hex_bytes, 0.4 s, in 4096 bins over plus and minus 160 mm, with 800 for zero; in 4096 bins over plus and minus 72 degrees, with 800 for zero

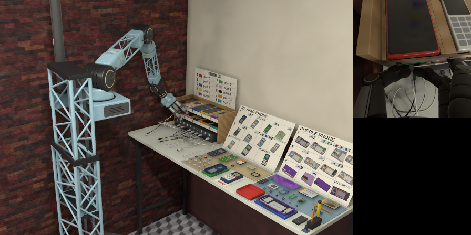R 19 956 2747, 55 80 26, 48 -4 -88, 4, tips 0 -16 157, 30 94 177, 0 12 161, -30 95 176. Camera 1063, 0 34 94, 100 -1 0

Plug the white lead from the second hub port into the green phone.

7EE7F47F3800800800F5480074186C8008008008009578E9800800800
